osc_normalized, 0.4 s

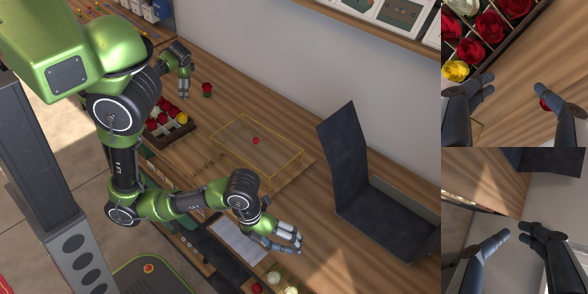R 280 -536 247, 42 -66 -62, 33 -52 79, 13, tips 0 -15 146, 12 14 146, -12 14 147. L 604 304 113, -1 0 -100, 75 66 -1, 65, tips 0 42 146, 12 -41 147, -12 -41 146. Base. Camera -203 -835 1164, 46 53 -71, 74 -68 -3

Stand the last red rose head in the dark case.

[0.000, 0.000, 0.000, 0.000, 0.000, 0.000, 0.81, 0.000, 0.000, 0.000, 0.000, 0.000, 0.000, 0.000, 0.000, 0.000, 0.516, 0.065, -0.053, 0.004, 0.001, -0.039, -0.04, 0.000, 0.000, 0.000, 0.000, 0.000, 0.000, 0.000, 0.000, 0.000, 0.000, 0.000, 0.000]
